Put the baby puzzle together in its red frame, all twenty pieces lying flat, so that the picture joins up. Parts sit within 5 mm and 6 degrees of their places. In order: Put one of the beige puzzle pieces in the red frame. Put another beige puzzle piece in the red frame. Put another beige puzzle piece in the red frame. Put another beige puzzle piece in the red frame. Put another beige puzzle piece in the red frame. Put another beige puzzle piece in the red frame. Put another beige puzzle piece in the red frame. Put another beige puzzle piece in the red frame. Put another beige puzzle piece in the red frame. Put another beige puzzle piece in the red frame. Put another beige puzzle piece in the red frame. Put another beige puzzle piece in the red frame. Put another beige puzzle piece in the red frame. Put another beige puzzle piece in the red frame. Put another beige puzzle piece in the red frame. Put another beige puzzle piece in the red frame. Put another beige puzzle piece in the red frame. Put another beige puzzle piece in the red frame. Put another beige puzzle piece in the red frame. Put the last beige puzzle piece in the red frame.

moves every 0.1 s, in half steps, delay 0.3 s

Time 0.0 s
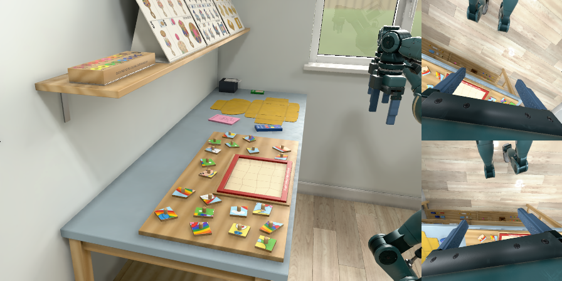C522 R653584570500600500499500400110e688543636 L630584509500600499500499400110e669542446

hold
B503501499
B510503496
B520505491
B531508487
B541510483
B549513480
B555514477
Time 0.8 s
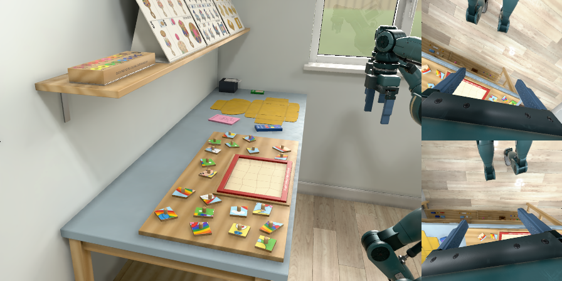C522 R647584570499600500497500400110e683543635 L623583509500600499498499400110e660542445

B561515475
B565516473
B567517472
B567517471
B566516472
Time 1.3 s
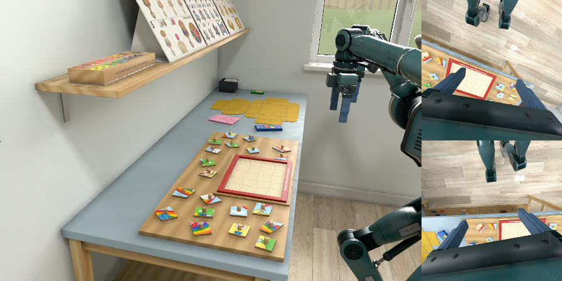C522 R624584570499600500489500401110e667543633 L595583511500600499491499400110e631542445

B563515474
B559514476
B553513477
B545512481
B536510484
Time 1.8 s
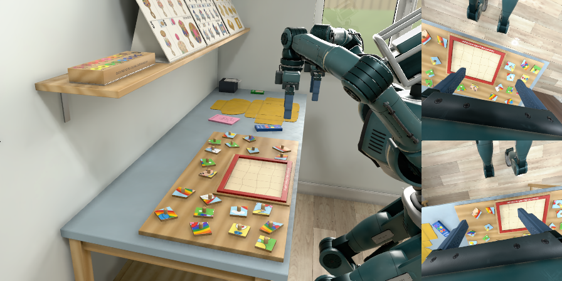C522 R591584574500600500479500402110e638543631 L556584518500600499480499402110e581542449

B527507488
B517504493
B507502497
hold
hold
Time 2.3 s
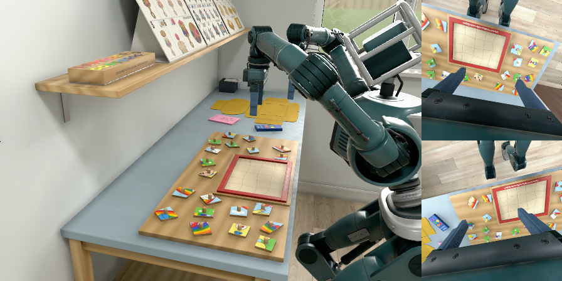C522 R575584577500600500473500404110e626543631 L537584523501600499475499403110e559542453

hold
hold
hold
hold
R487514515500504500460 L496520486500488500460
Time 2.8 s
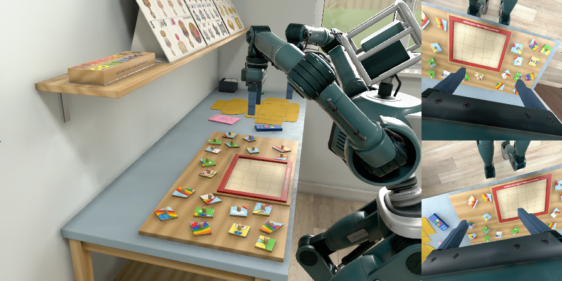C522 R576584577500600500473500404110e626543631 L537584523500600499474499403110e559542453

R472532537500506500460 L490544471502476501460
R454550558500510500460 L484572453502460501460
R443562572500514500460e491536526 L480590442500450500460e499524442
R439570580500516500460e490538525 L480598437501444498460e500528440
R437572583500514500460e487538523 L480600434501442498460e502532442
R437572583500514500460e483538517 L480600434500442500460e502534444
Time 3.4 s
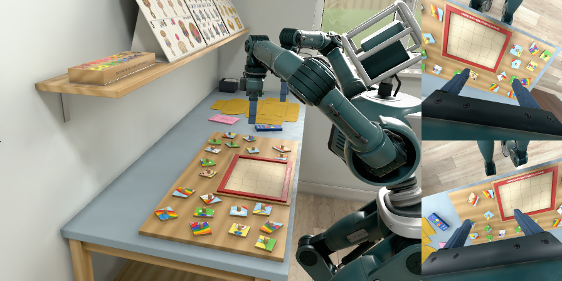C522 R569592586500600500468500405085e624549636 L535595516500600500496500400085e558546443

R435570581500516500467e479536513 L480600434500444500467e501536452
R435570581502516501500e475534511 L480600434500444500500e497544451
R435572581502516501500e471532507 L480598434500444500500e495558449
R437572583502514501500e467532502 L482590441500450500500e493566452
R436572584500514503500e463532498 L485578449500456500500e498562459
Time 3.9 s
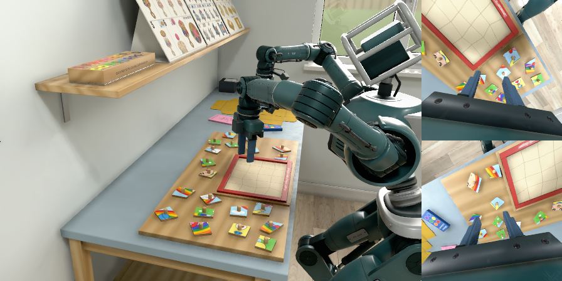C522 R552610608501600499455500411040e619559640 L530621499500600500546500411040e558555429

R434572583500516503500e456540497 L487558463500468500500e500544472
R435570581502516501500e451552496 L492540475500480500500e500532482
R440564575500514500500 L496522489500490500500e498524490
R446556565499512502500 L500512497e497518495
R460542545500508503500
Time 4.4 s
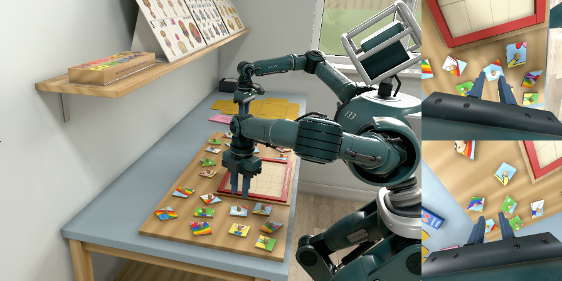C522 R538628627500600500444500417029e611566640 L526640486500600500575500434030e557567420

R474528528502506501500
R486516514
R495510503
L500500500
hold
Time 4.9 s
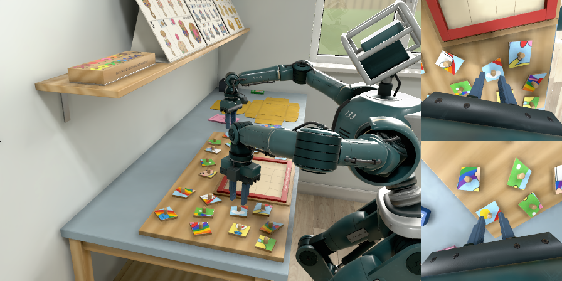C522 R526641643501600500436500423029e600576637 L526644485500600500578500437030e557571418

R500500500
hold
L500502500
L503512500
L504524498499500502500
L504530498
L501530498
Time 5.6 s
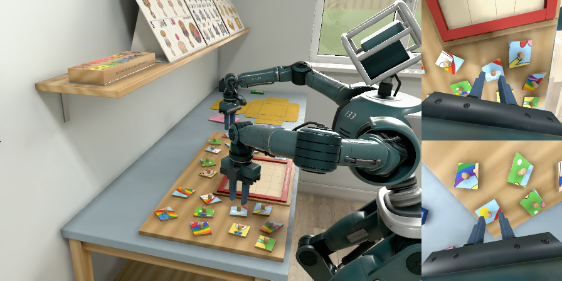C522 R526642643500600500436500423029e600577637 L526644485500600500578500437030e556572419

L500520500
L500510500
hold
hold
hold
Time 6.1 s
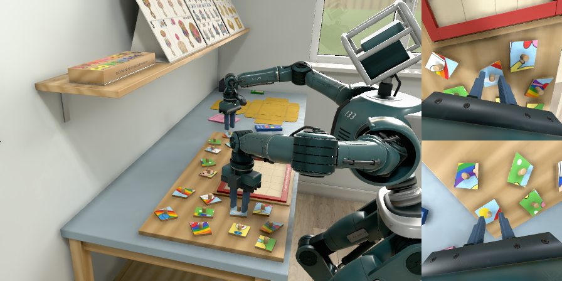C522 R526642643500600500436500423029e600577637 L527650485500600500578500437030e555574419

L500500500500500500470
hold
hold
hold
hold
hold
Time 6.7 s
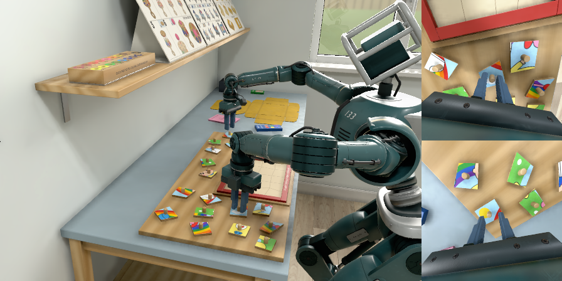C522 R526642643500600500436500423029e600577637 L527651485500600500578500437012e555574419

L500492500
L500478500
L502464504
L502456510498504499500
L502460523498512499500
L503472537500520500500
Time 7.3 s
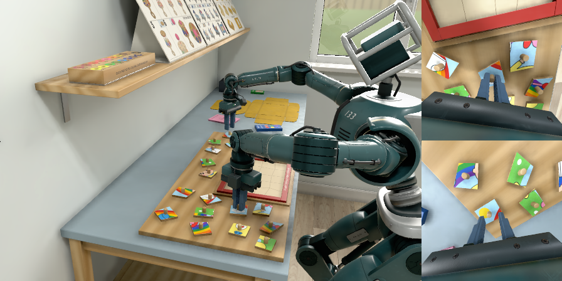C522 R526642643500600500436500423029e600577637 L527649485500600500578500437011e556573418

L507480563500534500500e475478549
L513486597500552500500e461476579
L516488622500566500500e454480600
L516492628501570498500e456490609
L516494628501570498500e464498613
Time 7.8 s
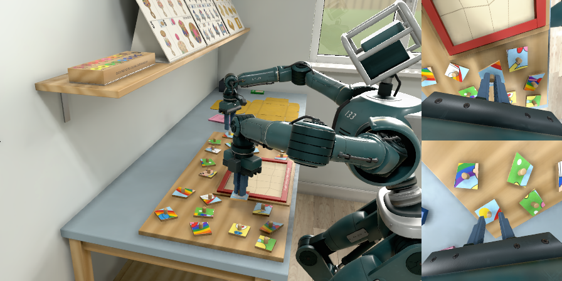C522 R526642643500600500436500423029e600577637 L528640495500600499564499423011e551567429

L519496627502570501500e471504614
L518500629502570501500e480510616
L516502628502570501500e487516619
L515506626500570500500e496522618
L516508628500570500500e504528620
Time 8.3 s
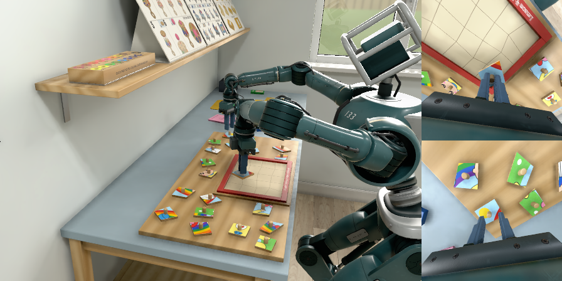C522 R526642643500600500436500423029e600577637 L532638529500600499505499400011e542567460

L516510622502566501500e514530615
L513510610502560501500e521532603
L510514586502550501500e522528583
L506520559502534501500
L502524533502518501500
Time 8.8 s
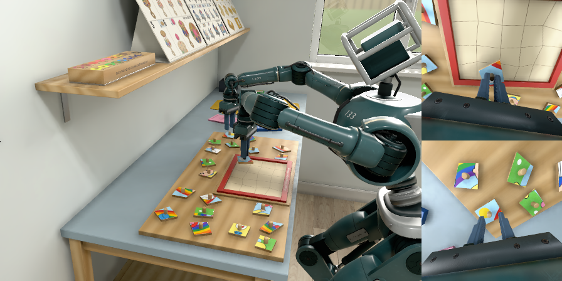C522 R526642643500600500436500423029e600577637 L537640562500600499446500416011e544574491

L498524512
L499522502
L498514499
L498506499
hold
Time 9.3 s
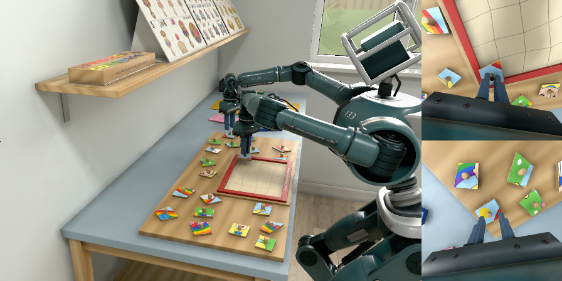C522 R526642643500600500436500423029e600577637 L538645573500600500429500429011e546579499

hold
hold
R502512504 L500494497500496500500
R504524508500500503500 L497490495500494500500
R504532508
R503530505 L498500499500498500500
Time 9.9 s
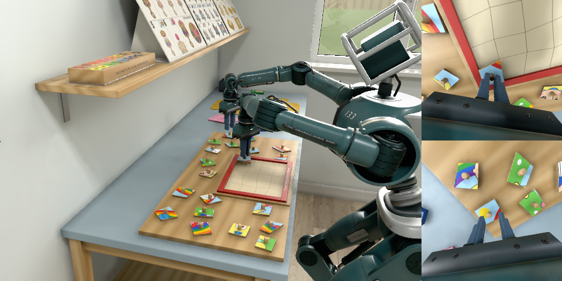C522 R526643643500600500436500423029e600577637 L538646572500600500430500429011e546579499

R500522503 L500508500
L500512500
R500504500 L499510504
L495508509
L496508507
